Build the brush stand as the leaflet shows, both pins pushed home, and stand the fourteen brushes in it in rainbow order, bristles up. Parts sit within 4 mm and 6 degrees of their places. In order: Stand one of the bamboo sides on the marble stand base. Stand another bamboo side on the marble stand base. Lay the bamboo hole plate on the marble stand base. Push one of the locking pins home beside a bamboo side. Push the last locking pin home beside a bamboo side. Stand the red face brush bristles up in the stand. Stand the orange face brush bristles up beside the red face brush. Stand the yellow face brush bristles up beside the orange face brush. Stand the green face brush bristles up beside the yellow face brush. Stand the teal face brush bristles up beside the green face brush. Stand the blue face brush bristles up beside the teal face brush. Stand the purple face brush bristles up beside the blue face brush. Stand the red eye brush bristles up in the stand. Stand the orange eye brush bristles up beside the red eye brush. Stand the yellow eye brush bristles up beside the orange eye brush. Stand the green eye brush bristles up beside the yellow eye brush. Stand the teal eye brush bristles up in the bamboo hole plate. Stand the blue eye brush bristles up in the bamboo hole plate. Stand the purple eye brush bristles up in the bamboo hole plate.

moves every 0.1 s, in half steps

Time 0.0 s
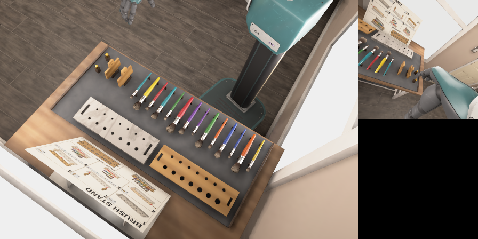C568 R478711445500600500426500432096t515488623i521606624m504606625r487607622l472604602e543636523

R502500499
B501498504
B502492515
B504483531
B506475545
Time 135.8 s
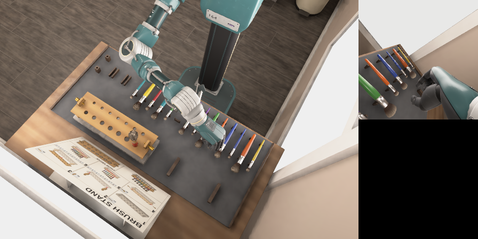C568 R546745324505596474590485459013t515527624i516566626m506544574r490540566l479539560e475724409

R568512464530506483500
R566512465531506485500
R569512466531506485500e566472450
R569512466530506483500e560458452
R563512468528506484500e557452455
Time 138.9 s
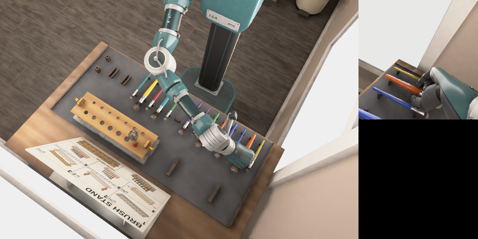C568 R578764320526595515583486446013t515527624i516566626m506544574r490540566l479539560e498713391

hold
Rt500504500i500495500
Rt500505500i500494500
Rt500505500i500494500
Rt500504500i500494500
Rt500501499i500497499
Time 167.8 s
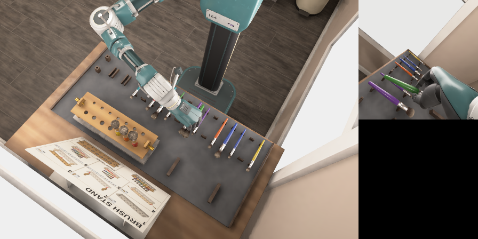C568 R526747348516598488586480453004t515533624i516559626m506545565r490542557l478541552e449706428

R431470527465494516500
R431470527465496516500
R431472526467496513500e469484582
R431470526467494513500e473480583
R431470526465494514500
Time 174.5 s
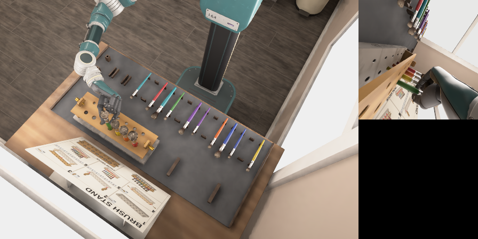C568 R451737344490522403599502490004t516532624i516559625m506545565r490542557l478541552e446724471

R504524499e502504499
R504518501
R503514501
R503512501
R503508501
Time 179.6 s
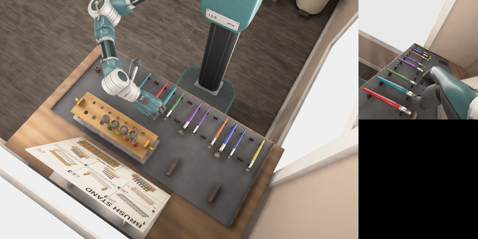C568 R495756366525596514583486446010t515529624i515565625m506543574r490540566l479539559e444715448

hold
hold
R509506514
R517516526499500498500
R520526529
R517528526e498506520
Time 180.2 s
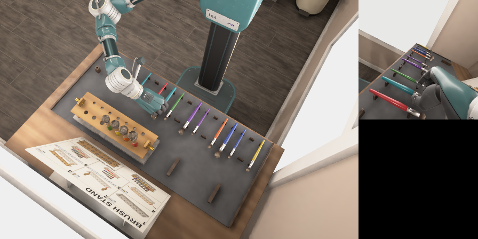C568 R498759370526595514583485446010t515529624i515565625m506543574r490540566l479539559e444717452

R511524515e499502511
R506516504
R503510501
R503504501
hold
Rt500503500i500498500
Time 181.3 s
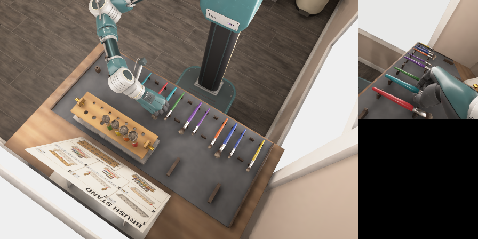C568 R499763372526595514583485446003t515534625i516561626m506543574r490540566l479539559e444718454

Rt500505499i500497499r500500499
Rt500508498i500495498m500500497r500500497l500500498
hold
Rt501509497i501494498m500500497r500500497l501500497
Rt501508498m500500497r500500497
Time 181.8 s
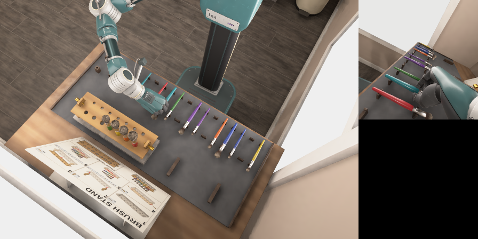C568 R499763372526595514583485446002t515534625i516560625m507544571r490540563l479539557e444718454

Rm500500497r500500497l501501498
Rm500500497l500501498
R502496499
R503480501m500500497r500501498l500501498
R501462502498500501500
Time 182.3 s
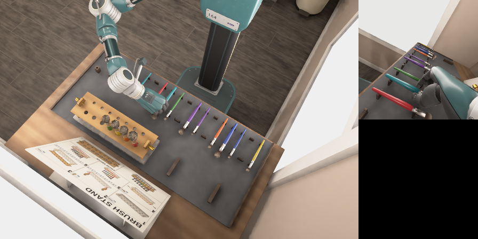C568 R499762372526595514583485446002t515535625i516560625m507544567r490540560l479541554e444717454

R491448503489498504500
R478442503478496510500r500501499
R470450504471496514500
R466462505467496513500
R463468504467496513500
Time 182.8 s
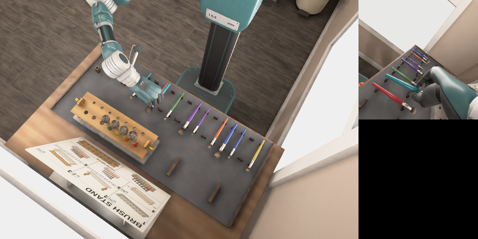C568 R492749372518598495585482451002t515535625i516560625m507544566r490541558l479541553e441711461

R463468504467496515500
R465468503465494516500
R466470505465494514500
R464470506465496514500
R463470504465496514500e496474552
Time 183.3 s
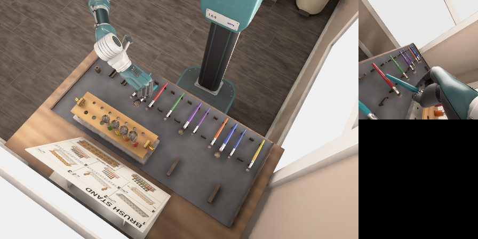C568 R482741372506594467590480460002t515535625i516560625m507544566r490541558l479541553e439707475

R465470503465494514500
R465470501465494516500
R465472503465496516500
R463472504465496514500
R463472504465494514500
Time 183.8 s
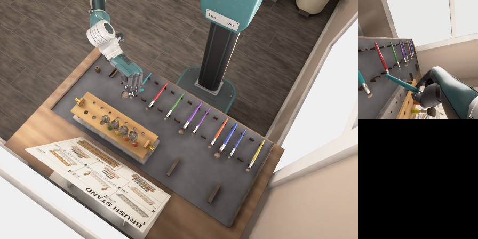C568 R471733372496578438594482470002t515535625i516560625m507544566r490541558l479541553e440701487

R463472502465494514500
R465472501465496514500
R464472500465496514500
R459474493465494516500
R455478479465494516500
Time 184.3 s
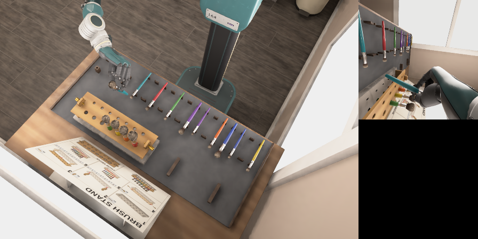C568 R458724371489551414597488481002t515535625i516560625m507544566r490541558l479541553e441699495

R451488455467496513500e502548470
R448496435470496512500e502566444
R453500429476498510500e503566434
R461502439482498508500e504552437
R473502456487500506500
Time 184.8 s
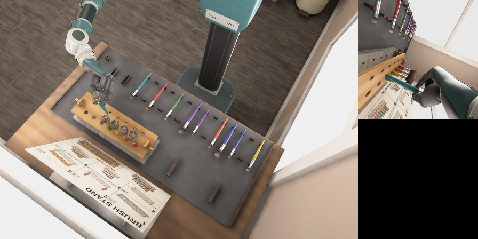C568 R444722355489527404599493487002t515535625i516560625m507544566r490541558l479541553e442713482

R482500470493500504500
R491500480
R496498487
hold
hold
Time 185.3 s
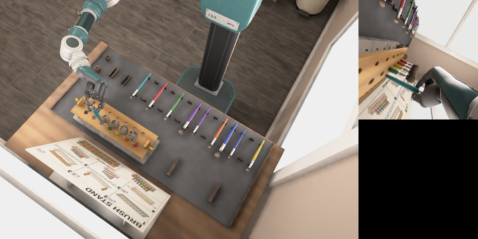C568 R441723350488524404599495487002t515535625i516560625m507544566r490541558l479541553e443716475

R503498501
hold
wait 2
R504504501499500503500
R506508500499500504500
R506510500
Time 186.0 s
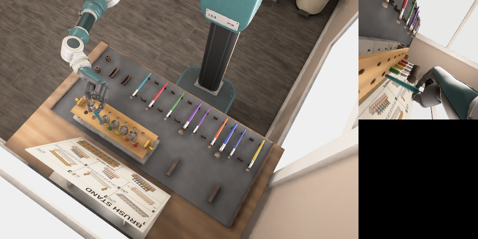C568 R441724350488523404599496487002t515535625i516560625m507544566r490541558l479541553e443717476

R504510501501500502500
R503512501
R503510501
R503506501
hold
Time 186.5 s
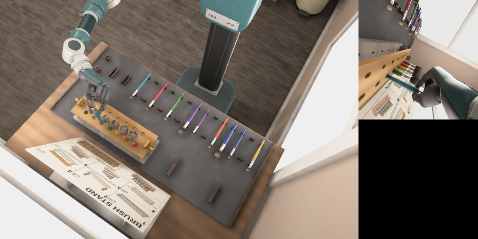C568 R441727350488524404599497487002t515535625i516560625m507544566r490541558l479541553e443718476

hold
hold
R504508499
R504520499
R506534498501500504500e511524496
R506540498504502507500e511524494
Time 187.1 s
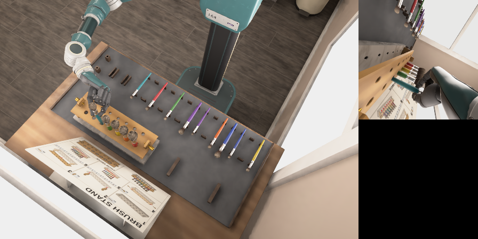C568 R442732349487524404599499487002t515535625i516560625m507544566r490541558l479541553e445720475

R508538497504502507500e509518495
R506532498504500505500e505510496
R506524498
R504518499501500502500
R503514501
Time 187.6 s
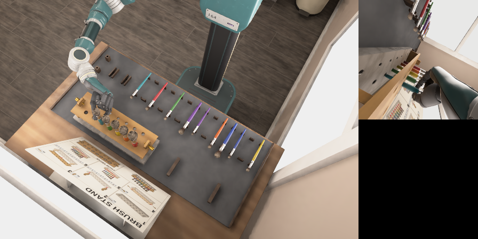C568 R442739349486526404599502487002t515535625i516560625m507544566r490541558l479541553e446724474

R503512501
R503508501
R503502501
hold
hold
R504504501
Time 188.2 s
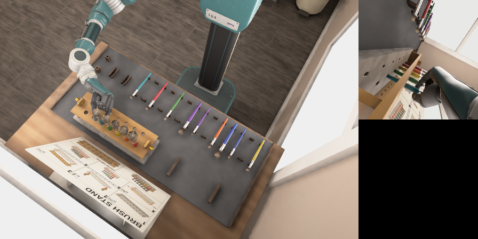C568 R442741349486526404599503486002t515535625i516560625m507544566r490541558l479541553e447725474

R504510501t501506499i501495499
R504510499t500502500i500498500
R504506499t500499500i500501500
Rt500499500
R503500501t500498499i500502499
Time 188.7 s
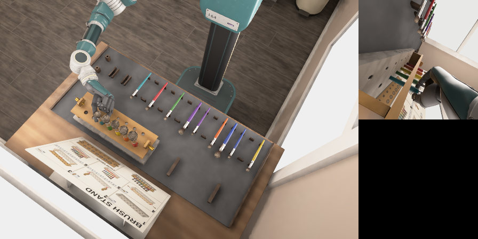C568 R443744349486526404599503486004t515533625i516561626m507544566r490541558l479541553e447726474

Rt500498500i499502500
Rt500496500i499504500
Rt500496500i500502500m500500502r500500502l500499502
Ri500501500m500501504l500500503
R503498508m500500504l500498505
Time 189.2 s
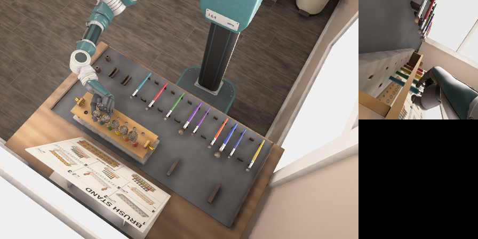C568 R443744349486526404599503486011t515529625i515565625m507544568r490541560l478541555e447726474

R506496517t500500499m499501504r500500502
R509490533t500501500m499500502l501499503
R511482545m500500502r500500502
R531478547508500497500m500500502r500500502e497480547
R563478538516502492500m500500502r500500502l500500501
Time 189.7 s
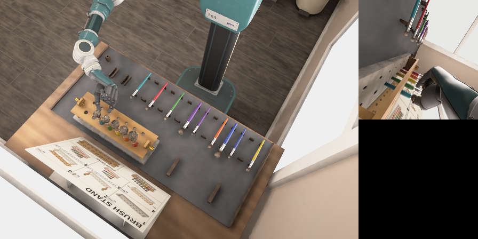C568 R447740358486530406599501486010t515529625i515565625m506544572r490541563l479539559e447722483

R588482523524504490500m500500502r500500502
R601484510530506488500
R604488503531506485500m500500501r500499502
R604492496533506485500m500500501
R600494489533506485500
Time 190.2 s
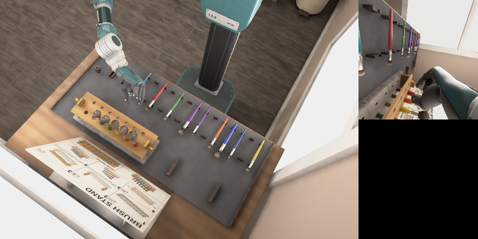C568 R474738360487556418598494480010t515529625i515565625m506544574r490540566l479539560e442712483

R595496483533506485500
R590502474532508483500
R586506467532508483500e505518410
R584508461535506484500
R581508460533506485500
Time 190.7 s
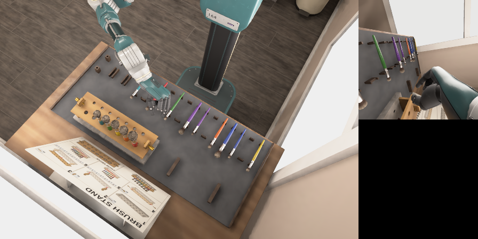C568 R497740352493580440595487472010t515529625i515565625m506544574r490540566l479539560e442716460

R581508460533506485500
R581508460533506485500
R583510457531506485500
R581510458531506485500
R581510458533506485500
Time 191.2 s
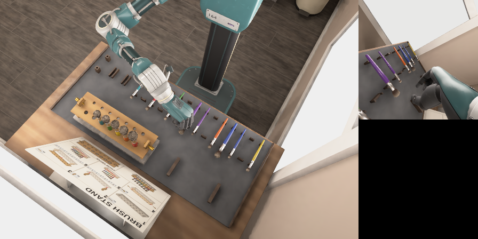C568 R517744343502593464592484463010t515529625i515565625m506544574r490540566l479539560e452720433

R581510458531506485500
R581512458531506485500
R581512458531506485500
R581512458531506485500
R581512460531506485500e564486432
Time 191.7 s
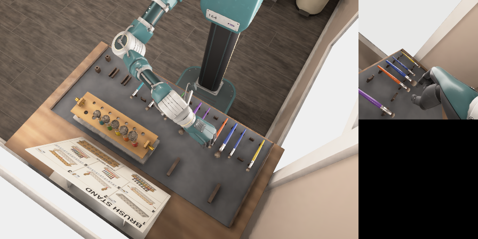C568 R541748331516599496586484452010t515529625i515565625m506544574r490540566l479539560e468720411

R576512462531506485500e562482439
R568512464527506487500
R556522477520504491500
R540530493511502494500
R522530503505502496500
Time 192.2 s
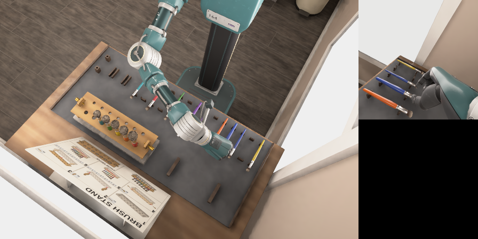C568 R556754325525596515583486446010t515529625i515565625m506544574r490540566l479539560e483719400

R511522507
R504514505
hold
R501500502
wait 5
R501500502
hold
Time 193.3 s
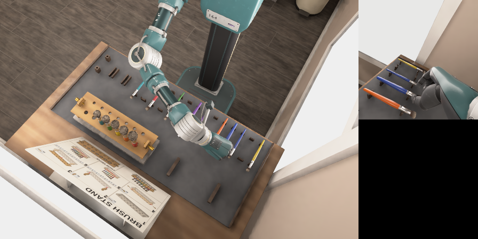C568 R557756326526596515583486446010t515529625i515565625m506544574r490540566l479539560e484721401

hold
R503502503
R509508514
R517518524
R520526529
R519528525
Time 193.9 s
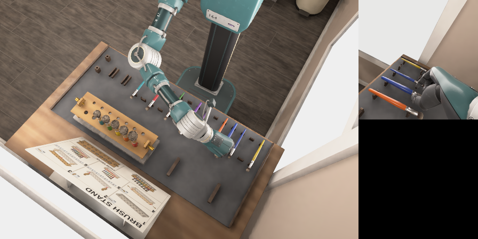C568 R559760330526596515583486446010t515529625i515565625m506544574r490540566l479539560e483724403

R511526515499500498500
R504518507
R501508502
hold
R503500501
Rt500506500i500495500
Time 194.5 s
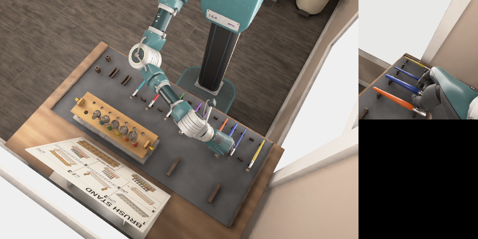C568 R560764332526595514583485446010t515529625i515565625m506544574r490540566l479539560e483727405

hold
Rt500506500i501495500
Rt500505500i501495500
Rt500503499i500496499
Rt500506498i500493498m500500497r500500498l500500498
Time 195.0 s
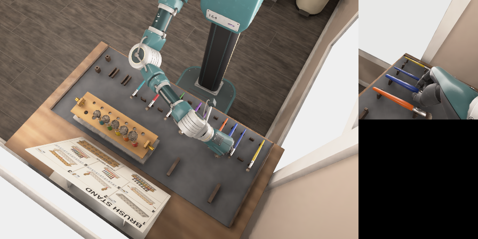C568 R560764332526595514583485446002t515535625i516560626m506544574r490540566l479539560e483727405

Rt500506497r500500497
Rt500509498i501493498m500500497l501500497
Rt501509498m500500497r500500497
Rt501508498m500500497r500500497l501501498
Rm500500497l500500498
